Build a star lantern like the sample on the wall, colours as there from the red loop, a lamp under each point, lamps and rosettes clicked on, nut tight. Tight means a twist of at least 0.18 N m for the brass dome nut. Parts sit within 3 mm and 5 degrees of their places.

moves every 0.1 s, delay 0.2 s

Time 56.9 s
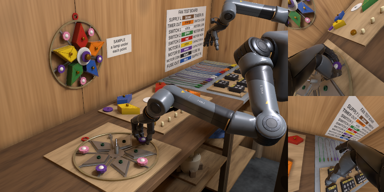C521 R594579640500600500469500595096t517487622i529606623m506607625r482607621e691538609 L498641488498600501562501422026t516477623i525436624m506433623r486458557e595606442

L500497500t500501500i500500499m500500499
L501497500t500501500i500499500m500499500
Lt500501500i500499500m500499500
L500498500t500501500i500498500m500498500
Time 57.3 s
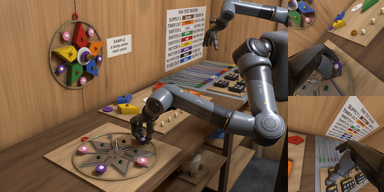C521 R593579640500600500469500595096t517487622i529606623m506607625r482607621e691538609 L498641488500600501562501422029t516479624i525434624m506432624r486458557e595606441

Lt500504499i501495500m500495500r500501501
Lt500505499i501492500m500493500r500501505
Lt501503500i501493501r500502506
L500499500t501500500r500502506
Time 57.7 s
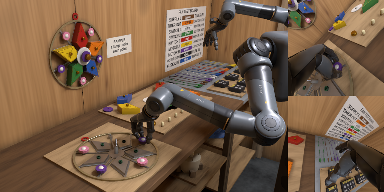C521 R594579640500600500469500595096t517487622i529606623m506607625r482607621e691538609 L498640488500600501562501422034t516481624i525432624m506429624r487458557e595606441

L500489501500501500500t500501500i500496500m500497500r500501505
L501477505500503500500t500501500i500497500
L502468516500506500500
L504465529500508500500
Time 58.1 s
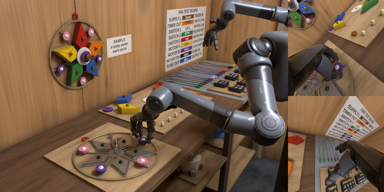C521 R594579640500600500469500595096t517487622i529606623m506607625r482607621e691538609 L498638488500600501562501422044t517484623i526424625m506423624r487460564e595605441

L506473542500510500500r500500501
L507483550500511500500
L508492554500511500500
L509497555500511499500
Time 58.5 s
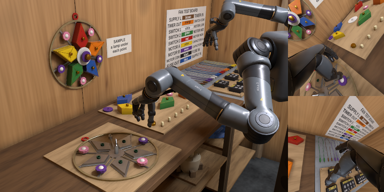C521 R594579640500600500469500595096t517487622i529606623m506607625r482607621e691538609 L500625500500600501553501415047t517485623i526422625m506422624r487460566e587602439

L509499555500511500500
L510499555501510500500
L511499554501510500500
L511500555500511500500
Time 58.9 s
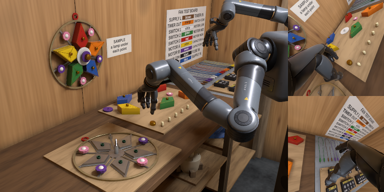C521 R593579640500600500469500595096t517487622i529606623m506607625r482607621e691538609 L505623524500600500538500407047t517485623i526422625m506422624r487460567e574603444

L511500554500511500500
L513499555501511500500
L513499554501511500500
L514499554501511500500
